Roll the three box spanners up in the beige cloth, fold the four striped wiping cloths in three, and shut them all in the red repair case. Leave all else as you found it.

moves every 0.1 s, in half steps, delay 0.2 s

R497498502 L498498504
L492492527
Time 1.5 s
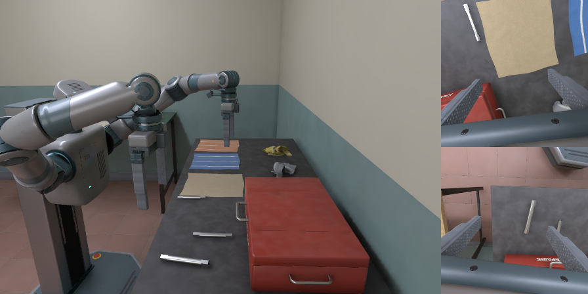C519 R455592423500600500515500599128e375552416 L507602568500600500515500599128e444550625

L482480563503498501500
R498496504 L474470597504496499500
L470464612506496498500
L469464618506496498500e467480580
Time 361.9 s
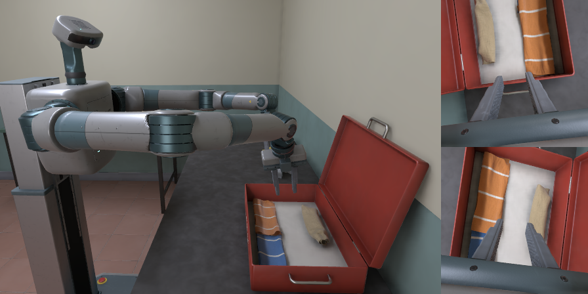C519 R553618479518593533598483495044e471545407 L555618532515593465402518505044e481562611

hold
hold
R497498499 L497498499
hold
R499498498
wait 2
R497498499 L497498499
hold
B500502500
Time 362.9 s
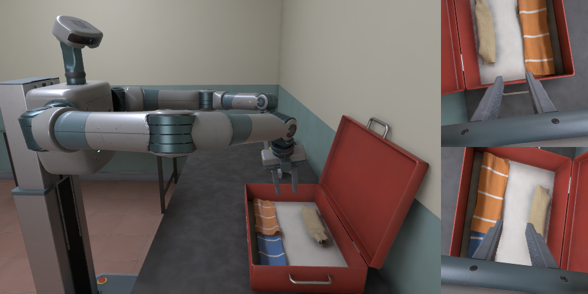C519 R553618479518593533598483495044e471545408 L555618532515593465402518505044e481562611

B500508500
B501517500
B501526500
B501534501
L499500506 B501542501
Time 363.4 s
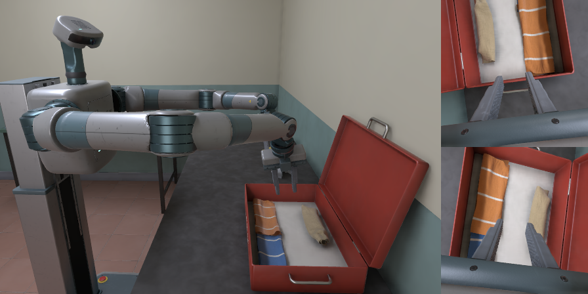C519 R553619483518592534598483495044e472546414 L556618535515593466402518505044e482562618

B501550501
B501556500
B502561501
B502565501
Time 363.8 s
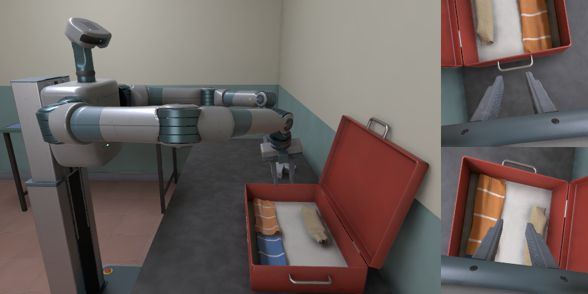C519 R555619503518593534598483496044e474545434 L557618555515593465402518504044e483562638

B502568501
B502571501
B502572501
B502572501
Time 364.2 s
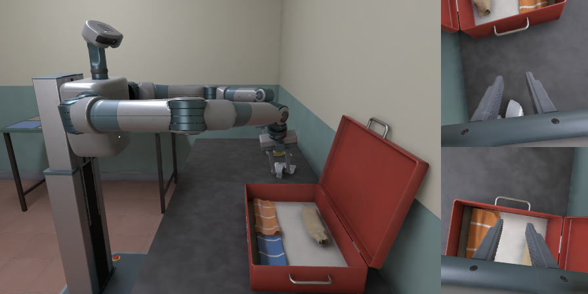C519 R557619531517593533598483496044e476546463 L559618583515593465402517504044e485562667

B502570501
B502567501
B502563501
B501559501
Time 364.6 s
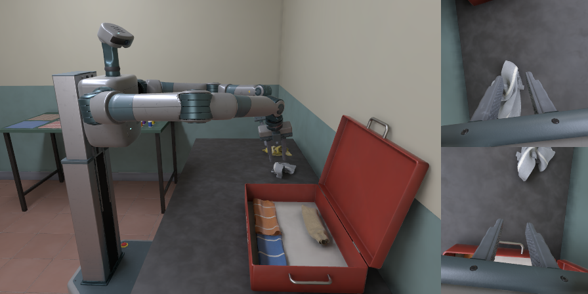C519 R560618562517593533598483496044e479545493 L562618615515592465402518504044e487562697

B501554501
B501547501
B502540501
B501532500
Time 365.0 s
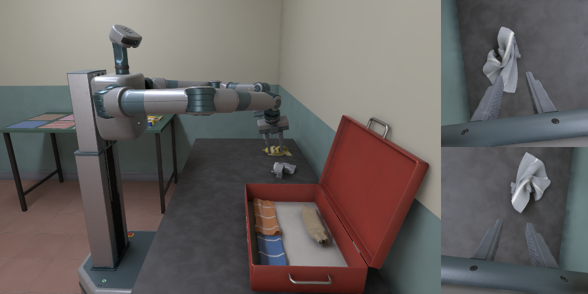C519 R562618587517593533598483496044e481545517 L563618640515592465402518503044e488562721

B501523500
B500513500
hold
hold
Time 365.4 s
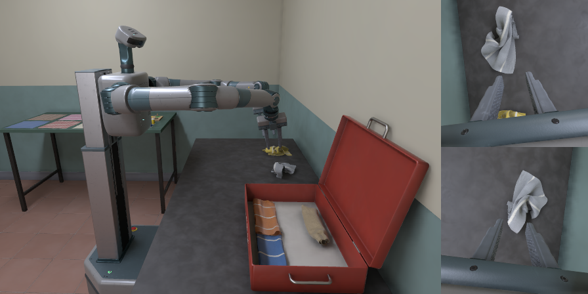C519 R563619600517593533598483497044e482545527 L564619652515592465402517503044e489562731

hold
hold
hold
hold
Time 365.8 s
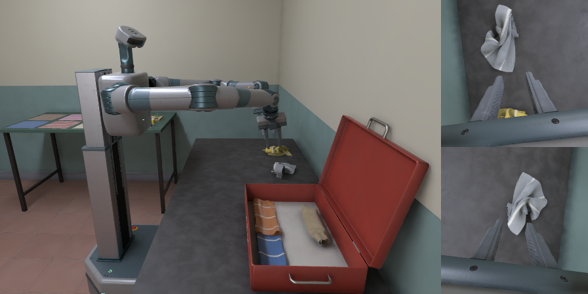C519 R563618599517593534598483496044e482545527 L564618652515593465402518504044e489562731

hold
hold
hold
B504500500
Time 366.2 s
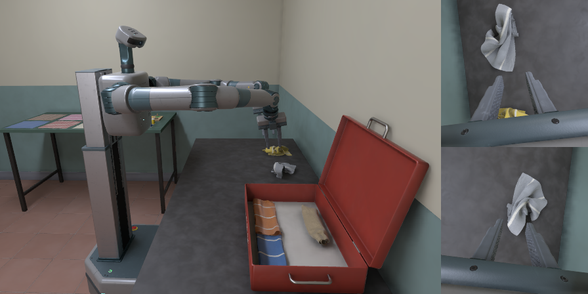C519 R563618600517593533598483497044e482545527 L564618652515593465402518503044e489562731

B513500499
B525501499
B533501499
B535501498
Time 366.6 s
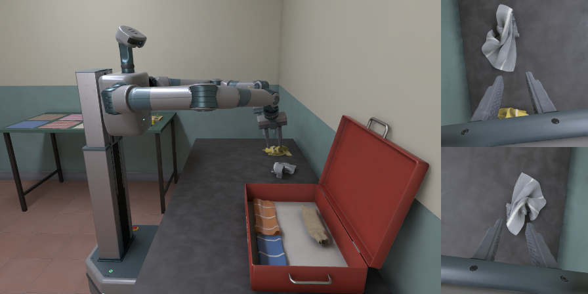C519 R565618599518593533598482496044e487546527 L567618652516592465402518504044e495562731

B530501498
B519501499
hold
hold
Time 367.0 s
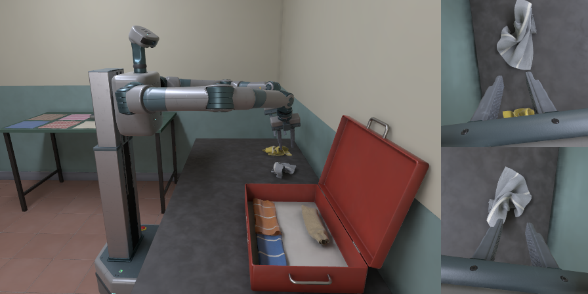C519 R581620598517593533599484496044e499545526 L583620651514593465402517504044e507562730

hold
hold
hold
hold
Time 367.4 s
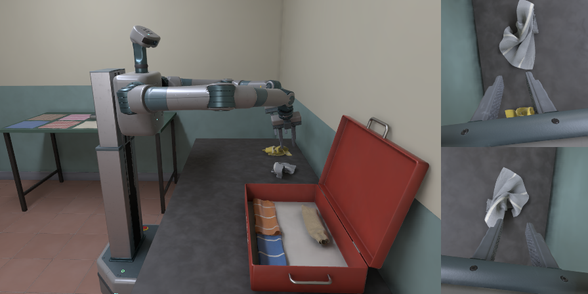C519 R579618598518593533598482496044e498545526 L581617651515592465402518504044e507562730

hold
hold
hold
hold
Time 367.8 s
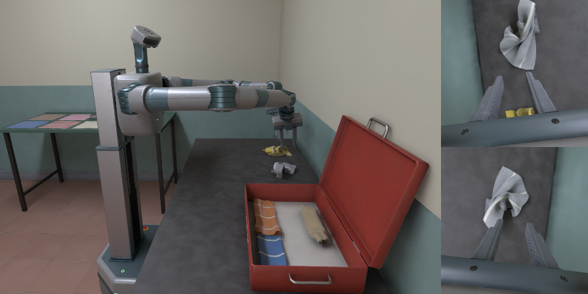C519 R580619598517593533598483496044e499545526 L582619651515593465402517504044e507562730

hold
R501508504499514503500 L496502501501486502500
R503516508499528506497 L491502501502472506500
R505524511498538508500 L487504502503462508500
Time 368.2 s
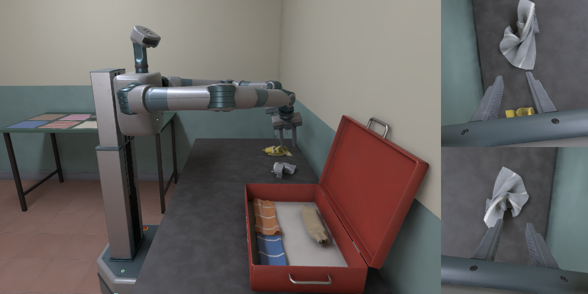C519 R580619598518593533598483494044e499545527 L582619651515593466402517502044e507562730

R506526513498540508500 L485504503504460509500
R506528513498540508500 L488506503504460509500
R505528511498540508500 L487504502502460511500
R505526511498542508500 L487506502503460508500
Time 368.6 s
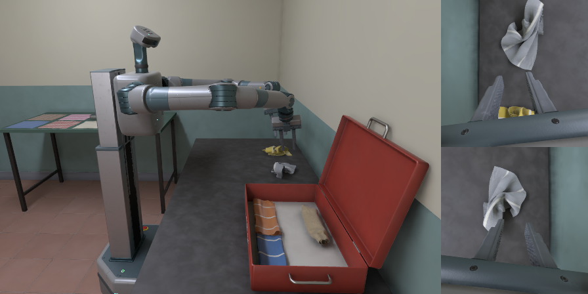C519 R581623600520594529596488475041e500545531 L580620651518594470402513483044e507561731

R505526511497542509500 L487506502503458508500
R505526511497542509500 L485506503504458509500
R503528512498540508497 L488504503504458509500
R505528511498540508500 L487504502502460511500
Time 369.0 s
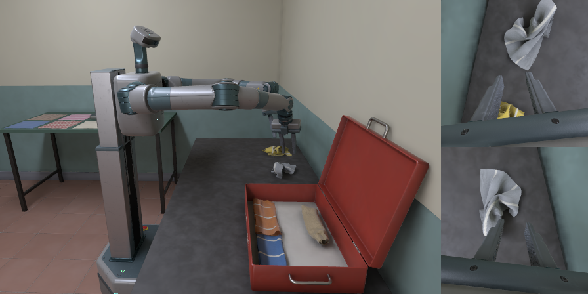C519 R583628602520595522588492452041e503546536 L578621652519595476409508460044e507561730

R503528512498540508500 L487506502504460509500
R505526511498540508500 L485506503504460509500
R503528512498542508500 L485506503503460508500
R503528512498542508500 L485506503503460508500
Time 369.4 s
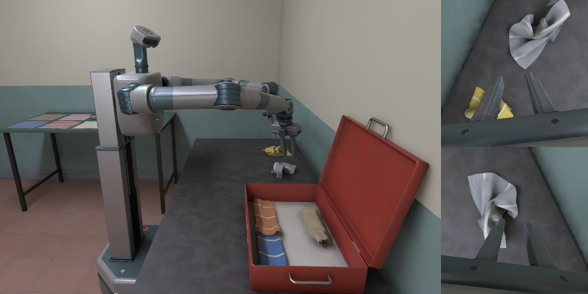C519 R584633604520597517574496433038e505547543 L577622652518597483421504439044e508560728

R502528513497542509497 L484506501504458509500
R502528511497540509500 L484504501504458509500
R503528512498538508500 L485504503504458509500
R507532510499530506500 L485504503503460508500
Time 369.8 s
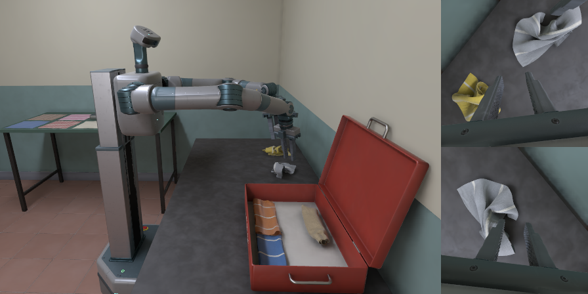C519 R585638606517598511555499417035e507550551 L574624652517598489438502422044e509559726

R508540509499520506500 L487504502503462508500
R507546507499512506500 L490502500502474506500
R507546507499508506500 L493502500
R503532505499506503500
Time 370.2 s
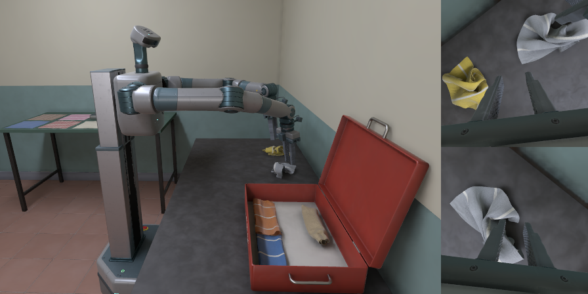C519 R586645608515599507541501409035e508555558 L572625653514599494458500409044e510559723

R501516502
hold
R497498499500500500500
hold
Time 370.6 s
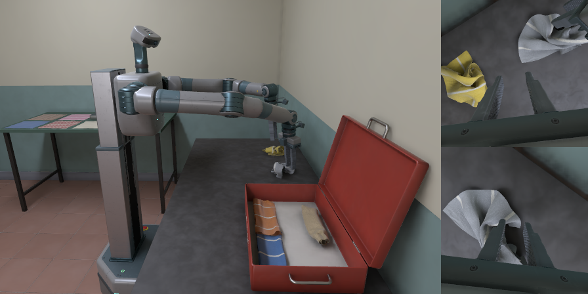C519 R587650609513599506538501407035e508559562 L572625653513599494461500408044e510559723

hold
hold
R499518498
R499536498
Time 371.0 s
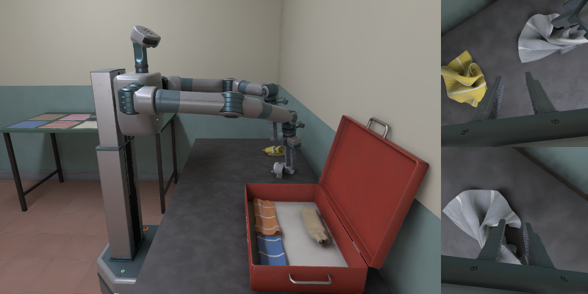C519 R587650609512599506538501407035e508559562 L572625653513599494461500408044e510560723

R499542498
R499532498
R497520499
R497514499
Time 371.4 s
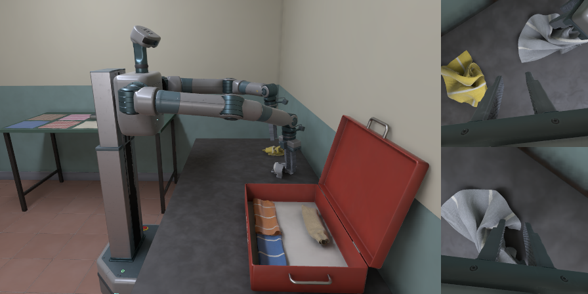C519 R588656609512599507538501407035e508563564 L572625653513599494461500408044e510560723

hold
R496504498500500500496
R496504501
R496502501500500500495
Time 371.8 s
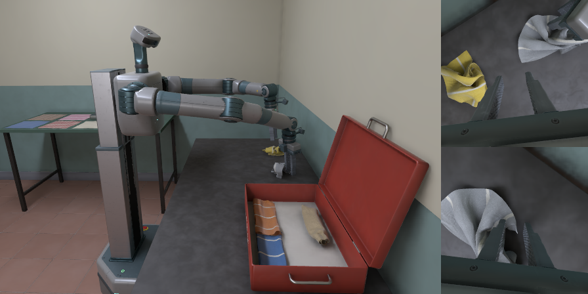C519 R588658609513599507538501407035e508565564 L572625653513599494461500408044e510559723

R495502503 L499498498
R494502502499500498496
R493502504
R493502504500500500494
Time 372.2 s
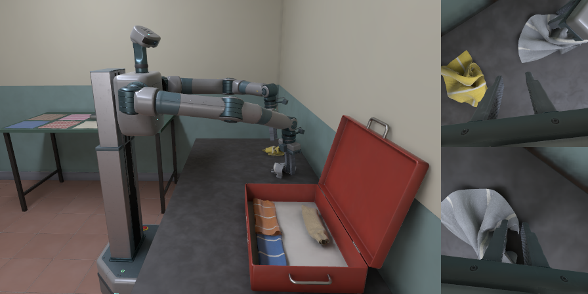C519 R588658610512599507538502407022e508565564 L572625653513599494461500408044e510560723

hold
R493504504500500500496
R493502504
R493502504498500501496
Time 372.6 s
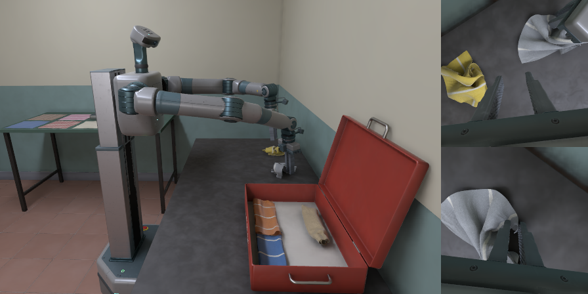C519 R587658610513599507538502407013e508564565 L572625653513599494461500408044e510560723

R493502504
R493504504500500500497
R493504504
R493504504
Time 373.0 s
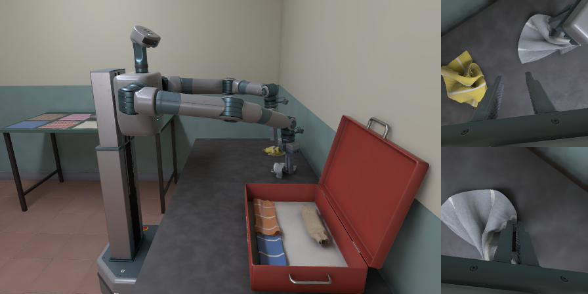C519 R587658611513599506538501407004e508564565 L572625653513599494461500408044e510560723

R493504504
R492504506
hold
hold
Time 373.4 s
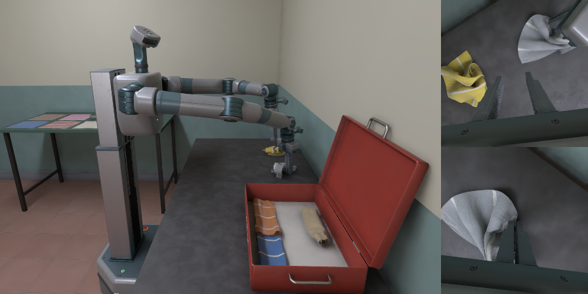C519 R587658612513599506538501407003e508564565 L572625653513599494461500408044e510560723

hold
R496496498500498500500
R497490495498494501500
R497484492498492501500
R498480489498490501500
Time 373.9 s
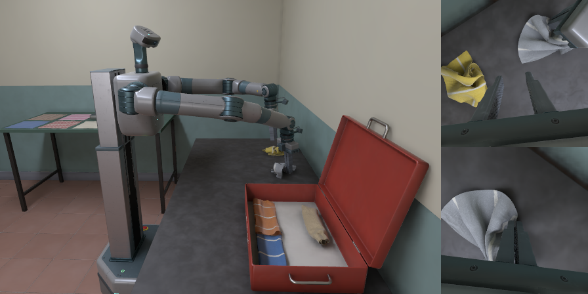C519 R587657612513599506538501408003e508564565 L572625653513599494461500408044e510560723

R499476484499484498500e502490496
R499476477499476498500e499488488
R500476471500470500500
R498478468500466500500
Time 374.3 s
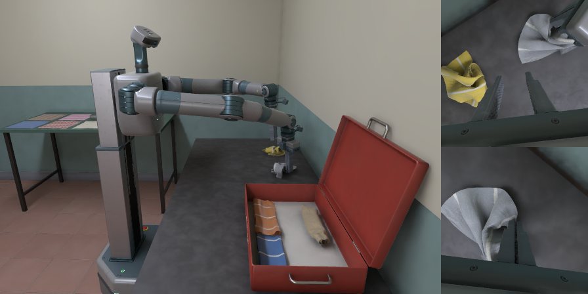C519 R587655611513599506545500411002e508561563 L572625653513599494461500408044e510559723

R498478468501466502500
R499480470500468500500
R498484479500478500500
hold
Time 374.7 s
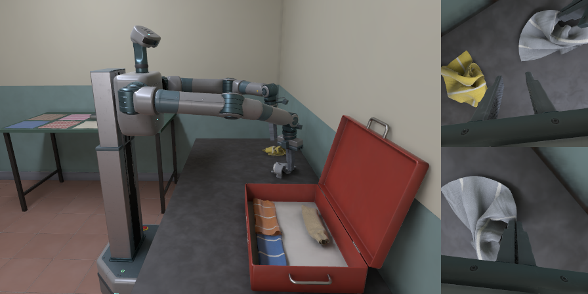C519 R587651605511599509562500421002e508559558 L572625653513599494461500408044e510559723

hold
hold
hold
R497498499502488499500
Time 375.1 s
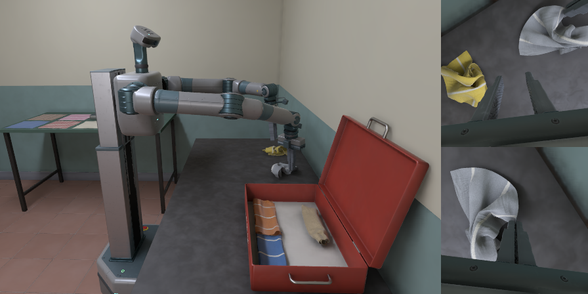C519 R587650603510599509567500426002e508559557 L572625653513599494461500408044e510559723

R497496499502474499500
R498496497502464499500
R496494498502462499500 L499500498
R499494498502462499500 L505514489501500502500
R497496499503462498500 L513528479
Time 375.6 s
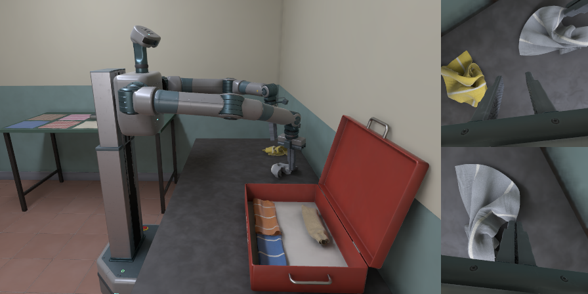C519 R587650603509599511577500436002e508560557 L572625653513599494461500408044e510559723

R497496499502462499500 L519540470502502503500
R498496497502462499500 L521546467502502503497
R499494498502460499500 L521546467502504503500
R497494499502462499500 L521544467502502503500
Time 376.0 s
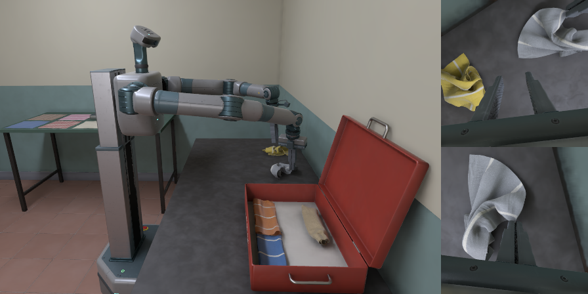C519 R588649603507599514589500455002e508562557 L575630650511599495460500408044e512562716

R496494501502474499500 L521544467502504503500
L520542469
L513530479
L505514489
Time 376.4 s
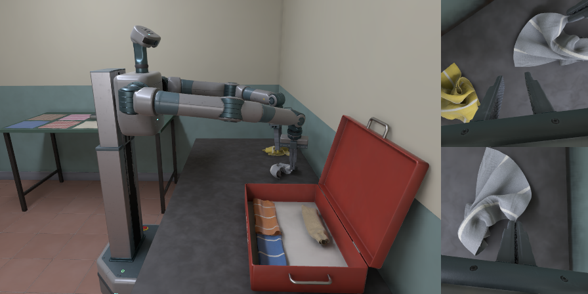C519 R588649603505599517596500474002e508563558 L579638644508600496458500409041e513566706

R496498501
hold
hold
hold
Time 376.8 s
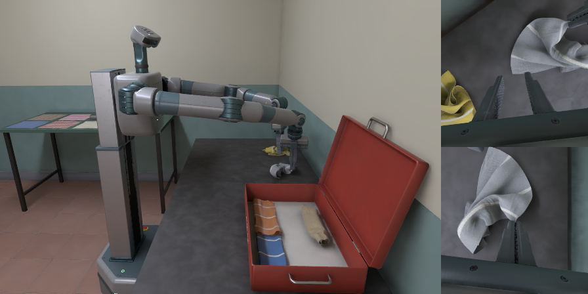C519 R588649603504598517597500474002e508563558 L580641642508600496458500409041e513568704

L501526494499502503500
L503554491501504504500
L504578485502506506500
L506578484501506504500
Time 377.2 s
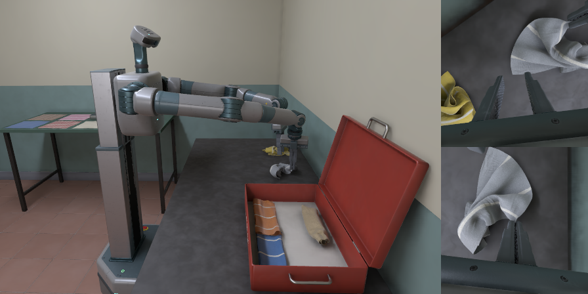C519 R588649603505598517597500474002e508563558 L580645641507600496457499410041e513570702

L502560489
L499538496
L497522499500500500500
L497514499
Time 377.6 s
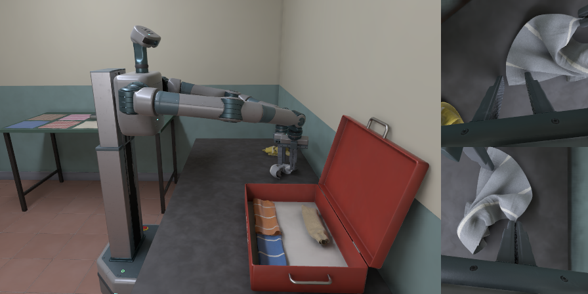C519 R588649603504598517597500474002e508563558 L582657639504600496455499411041e513576695

L497508499
L497504499500500500494
hold
L496504498500500500490
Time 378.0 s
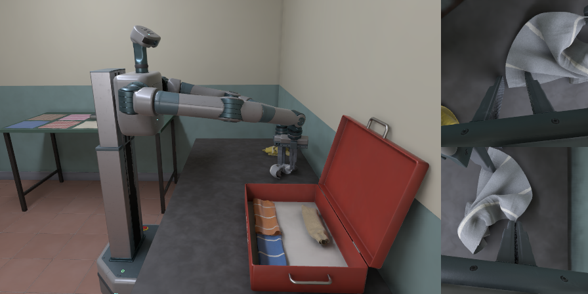C519 R588649603505598517597500474002e508563558 L582658639504600496455498411040e513577694

L495502496
L494502495502500499485
L493502493
L495502496502500499493
L494504495
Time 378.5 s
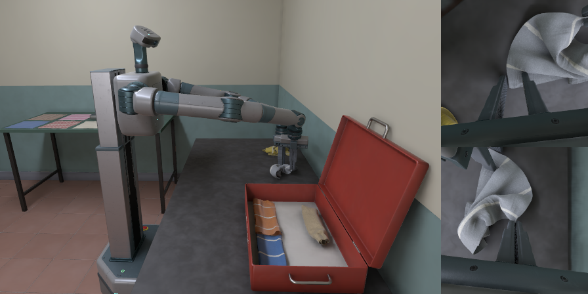C519 R588649603505598517597500474002e508563558 L581658638503600496455498411025e513577693

L495504496499500498495
L494504495
L492504496500500500496
L492504496
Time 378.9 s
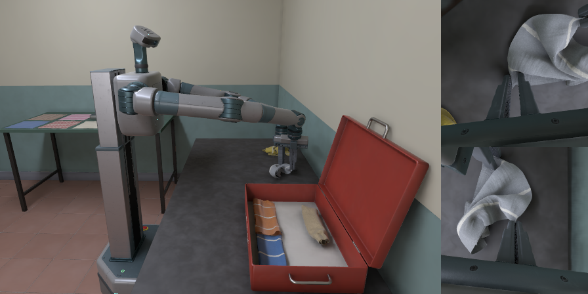C519 R588649603505598517597500474002e508563558 L581658637504600497454499411014e513577693

L492504496500500500497
L492504496
L492504496500498500495
L494504495
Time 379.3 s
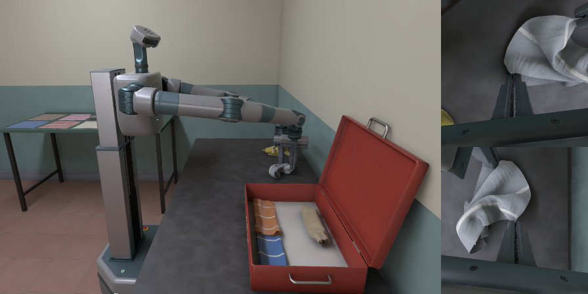C519 R588649603505598517597500474002e508563558 L580658636504600497454499411004e513577693

L494504495500500500500
hold
hold
L494504499
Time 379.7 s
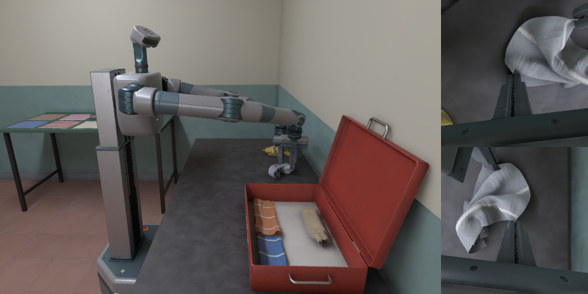C519 R588649603505598517597500474002e508563558 L580658636504600497455499411002e513577692

hold
hold
R493492497499496498500 L494488509500510500500
R488486496496494498500 L493474519499520498500
R484480494495492496500 L495460528499528498500
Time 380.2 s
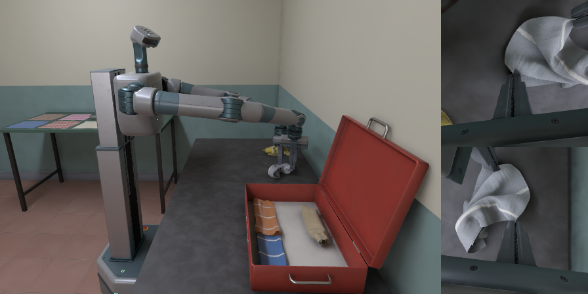C519 R588649603505598517597500474002e508563558 L580658635504600497454499411002e513577693

R481478493495492496500 L495452528499530498500
R481478493496492498500 L495452528501532497500
R481478493496492498500 L494452526501532497500
R474470498498492497500 L490450524502534496500
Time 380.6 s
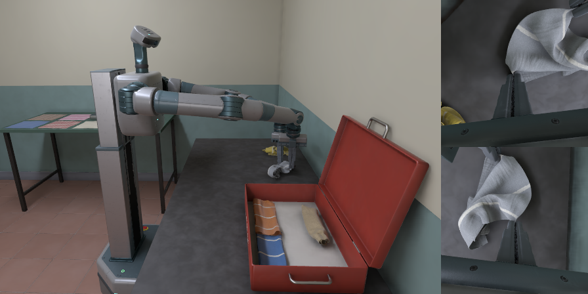C519 R586646602506599514598497478002e507559553 L579652640505600496441499419002e513573700

R467458498497494495500 L481444518501538494500
R460450498497494495500 L474442515503540493500
R456446499496494493500 L470438513504540492500
R456448499496492493500 L470438513504540492500
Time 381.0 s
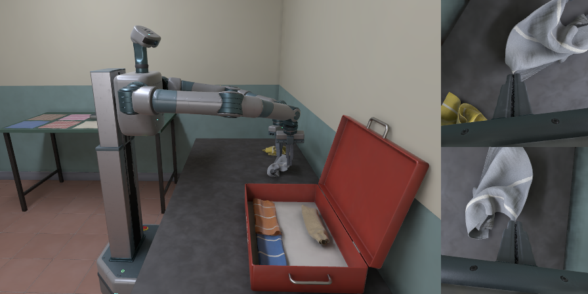C519 R582641601508599513598495483002e506553546 L577644643507600495425502433002e513568708

R456448499497492495500 L473440514504542492500
R458448499498492494500e487454470 L472440512504542492500
R457448500498494494500e485454471 L473440514504542492500
R457446500497494495500 L472440512503540493500
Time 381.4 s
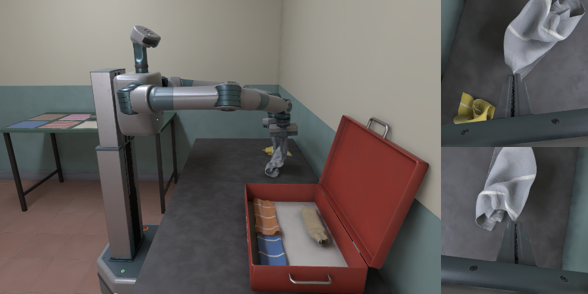C519 R575632601511599511599490487002e503545539 L573633645511599496412508454002e512562716

R454446500497494495500 L470438513502540492500
R452438501497494492500 L462434509502532489500
R447432500497496488500 L452430508503524486500
R441424502497498485500 L446426505503518486500
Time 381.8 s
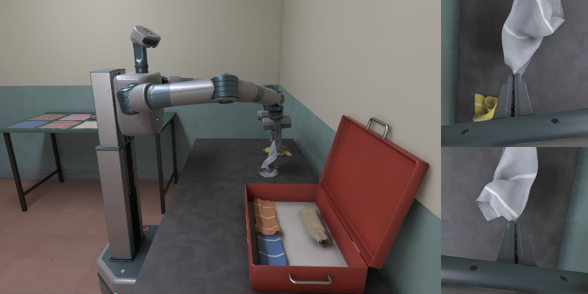C519 R568623601515598509599486491002e500536533 L568623647515599494404514476002e510556723

R438424501499498484500 L441424506502516484500
R438424501499498484500 L441424506502514484500e484456537
R441424502497498485500 L443424505502514484500e483454536
R441424502497498485500 L443422505502514484500
